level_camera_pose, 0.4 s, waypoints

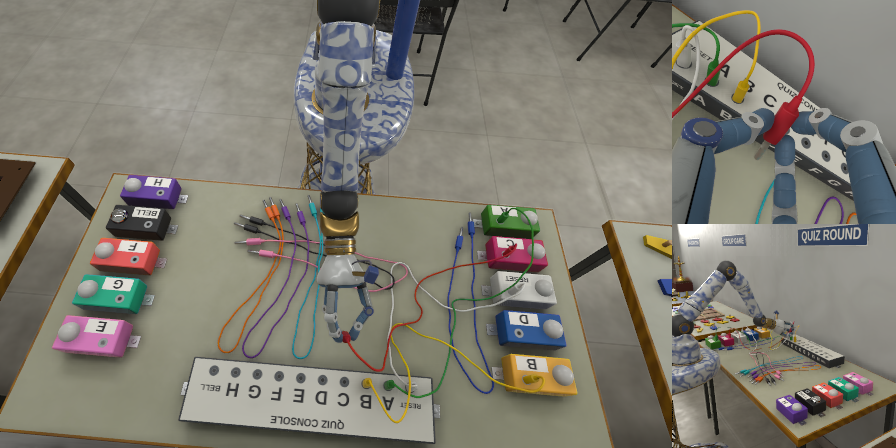R 35 692 154, 4 44 -89, -100 -3 -6, 15, tips 0 -17 146, 12 8 145, -13 8 145. Base. Camera 844, 3 87 49, 100 -3 0
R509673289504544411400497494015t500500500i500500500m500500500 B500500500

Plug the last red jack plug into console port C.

R509679274507520402400503493001t500517491i483489489m517489489
